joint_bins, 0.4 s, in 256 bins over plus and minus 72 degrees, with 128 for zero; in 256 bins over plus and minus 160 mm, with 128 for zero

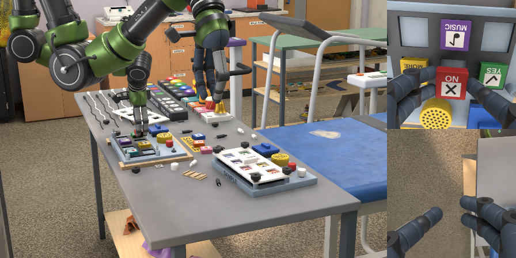R joints 41 10 121 -28 -100 -146, 377 -547 1152, 0 0 -100, -4 100 0, 20, tips 0 -19 145, 12 18 147, -12 18 147. L joints -20 -9 93 -36 -97 -71, 380 174 866, 0 -3 -100, 3 100 -3, 31, tips 0 24 145, 12 -25 146, -12 -24 147. Torso joints 799. Base. Camera 48 -1457 1387, 29 91 -30, 95 -31 -3

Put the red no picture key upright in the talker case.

128 128 128 128 128 128 41 128 128 128 128 128 128 128 128 128 128 128 128 128 128 129 34 128 128 128 128 128 128 128 128 128 128 128 128 128
